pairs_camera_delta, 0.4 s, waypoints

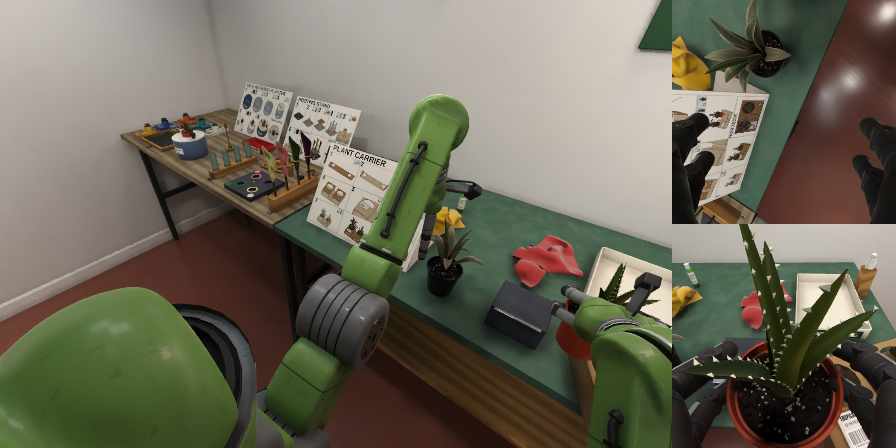R 451 150 528, 53 0 85, 79 36 -49, 74, tips 18 -45 147, 18 45 146, -18 49 146, -18 -48 146. L 179 0 654, 13 58 81, -35 79 -51, 125, tips 18 71 147, 18 -70 147, -18 -70 147, -18 71 146. Base. Head 42 36. Camera 1531, 0 -81 -59

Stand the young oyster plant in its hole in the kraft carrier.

R: position x=+0 y=+0 z=+0 grip=+1 thumb thumb_x=+0 thumb_y=+0 thumb_z=+0 index index_x=+0 index_y=+0 index_z=+1 middle middle_x=+0 middle_y=-42 middle_z=-8 ring ring_x=+0 ring_y=+41 ring_z=-8 | L: position x=+18 y=+38 z=+22 rotation rx=+3.5 ry=-0.1 rz=-24.8 grip=-1 thumb thumb_x=+0 thumb_y=+0 thumb_z=-1 index index_x=+0 index_y=+0 index_z=+0 middle middle_x=+0 middle_y=+0 middle_z=+0 ring ring_x=+0 ring_y=+0 ring_z=+0 | base forward=+0 left=+0 turn_left=+0.0 | head pan=-0.1 tilt=+0.0
